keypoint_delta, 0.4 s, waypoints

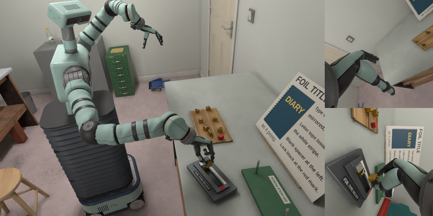R 108 621 546, 23 82 -53, 89 5 46, 8, tips 13 25 104, 13 54 105, 5 37 53. L -89 363 1158, 0 100 0, -96 0 -29, 81, tips 13 10 103, 18 -89 104, 3 -90 105. Base. Camera 1554, -6 56 83, 100 10 0

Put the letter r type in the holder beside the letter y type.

R513512504480495491466500482t501509498i501492498m500500500 L501501501 B500500500
